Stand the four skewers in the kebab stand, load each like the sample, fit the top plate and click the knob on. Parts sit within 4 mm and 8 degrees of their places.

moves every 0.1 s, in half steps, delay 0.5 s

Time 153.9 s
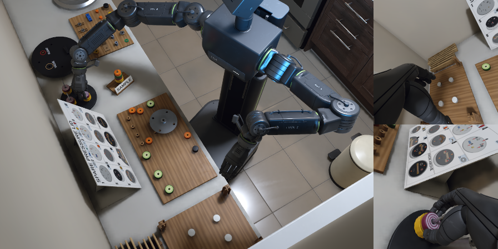C562 R387860481500600499491499400028t513519604i520559605m505560605r492534548l482534543e444795546 L544800370500600500564500577080t513510603i518411604m503410605r489410602l476412586e635758396

R517434487t500499500i500502500m500502500
R534408472t500498500i500503500m500502500
R549396456t500495500i500505500m500505500r500500501
R560398446500498500500t500490500i500510500m500510500r500500502l501499503
R562420443r500500504e498472506
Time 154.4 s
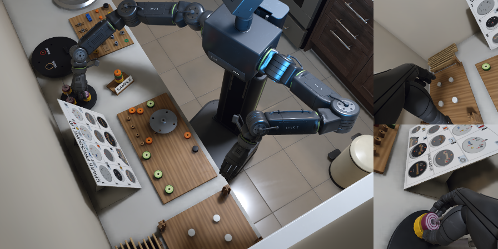C562 R387858481499600500490500400031t513517605i520561605m505561605r492534548l482534543e443794547 L544800370500600500564500577080t513510603i518411604m503410605r489410602l476412586e635758396

R560446446e496482496
R568478437500498498500l500500501e495490488
R579502424500496498500r500500502l500500501e492498476
R592522413l500500501e492510469
R601532405r500500502l500500501e489512457
